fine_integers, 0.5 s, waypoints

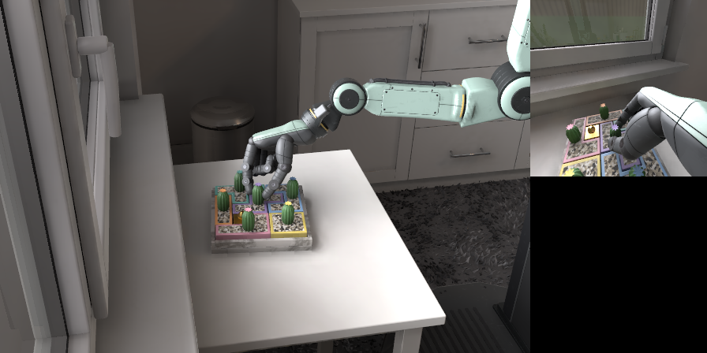R 615 -25 69, 36 49 -79, 81 -59 1, 8, tips 20 36 149, 21 74 150, 8 54 75, -14 52 68. Base. Camera 819 1171 851, -15 -84 -53, -98 18 0
61474,-2466,6922,-24342,-12440,-8318,811,1991,3650,14857,2109,7368,15011,843,5373,7536,-1361,5167,6774,0,0,0

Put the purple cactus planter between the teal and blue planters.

61459,-2460,6905,-24340,-12441,-8317,1849,1979,2978,14878,2000,8107,15038,842,5323,8043,-1361,4917,7431,4,0,-2
